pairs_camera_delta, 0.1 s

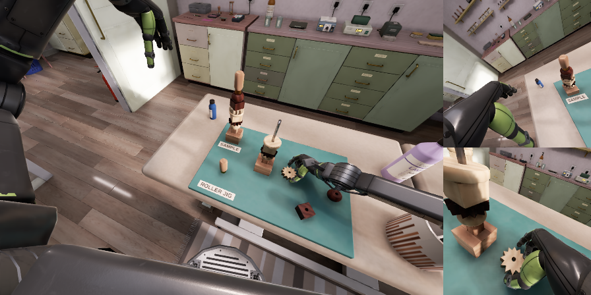R 291 100 675, -36 53 77, 20 -76 62, 45, tips 15 6 124, 15 88 126, 6 43 75, -10 40 66, -21 39 59. L -164 -251 429, 0 63 77, -16 76 -63, 96, tips 15 12 123, 21 -106 124, 4 -106 125, -13 -107 122, -28 -104 102. Camera 630, 0 -63 -77

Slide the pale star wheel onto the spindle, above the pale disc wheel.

R: position x=+1 y=+5 z=+6 rotation rx=+0.1 ry=+0.1 rz=+0.0 grip=-1 thumb thumb_x=+0 thumb_y=+0 thumb_z=+0 index index_x=+0 index_y=+0 index_z=+0 middle middle_x=+0 middle_y=+0 middle_z=+0 ring ring_x=+0 ring_y=+0 ring_z=+0 little little_x=+0 little_y=+0 little_z=-1 | L: position x=+0 y=+0 z=+0 rotation rx=+0.0 ry=+0.0 rz=-0.1
